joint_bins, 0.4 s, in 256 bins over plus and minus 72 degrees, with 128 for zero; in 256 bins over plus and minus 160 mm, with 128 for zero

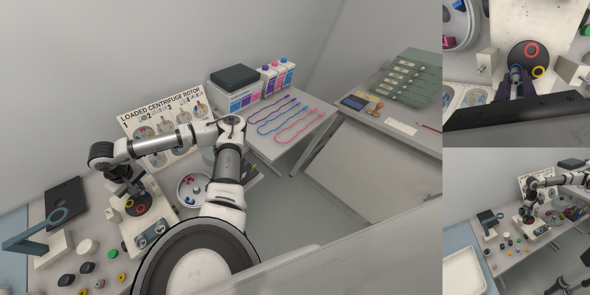R joints 31 85 -92 125 -96 91 -128, 575 205 889, 0 0 -100, -67 74 -1, 22. Torso joints 664. Base. Head -17 50. Camera 243 -22 1451, 61 -19 -77, -30 -95 0

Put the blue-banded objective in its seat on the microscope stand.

128 127 126 128 126 127 129 1 128 128 128 128 128 128
